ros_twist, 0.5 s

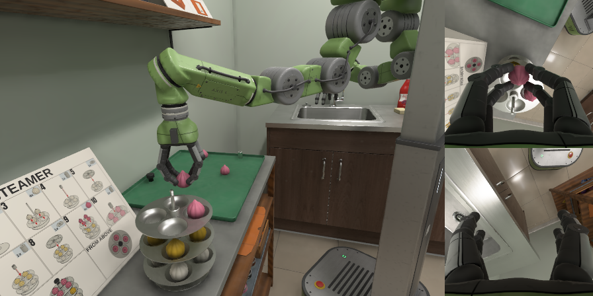R 410 -341 212, 0 0 -100, 0 100 0, 126, tips 18 -74 147, 18 74 147, -18 74 147, -18 -74 147. L 227 744 205, 0 -2 -100, -69 -72 1, 18, tips 18 17 146, 18 -16 146, -18 -17 146, -18 16 146. Base. Camera -290 1076 490, 70 -63 -33, -68 -73 -5

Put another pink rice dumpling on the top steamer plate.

right_twist: {linear: {x: 0.000, y: 0.000, z: 0.000}, angular: {x: 0.00, y: 0.00, z: 0.00}}
right_gripper: {position: 0.126}
right_thumb: {thumb_x: 0.000, thumb_y: 0.000, thumb_z: 0.000}
right_index: {index_x: 0.000, index_y: 0.000, index_z: 0.000}
right_middle: {middle_x: 0.000, middle_y: 0.000, middle_z: 0.000}
right_ring: {ring_x: 0.000, ring_y: 0.000, ring_z: 0.000}
left_twist: {linear: {x: -0.028, y: 0.066, z: -0.016}, angular: {x: 0.01, y: 0.01, z: 0.06}}
left_gripper: {position: 0.003}
left_thumb: {thumb_x: 0.000, thumb_y: 0.000, thumb_z: 0.000}
left_index: {index_x: 0.000, index_y: 0.000, index_z: 0.000}
left_middle: {middle_x: 0.000, middle_y: 0.000, middle_z: 0.000}
left_ring: {ring_x: 0.000, ring_y: 0.000, ring_z: 0.000}
cmd_vel: {linear: {x: 0.000, y: 0.000}, angular: {z: 0.000}}
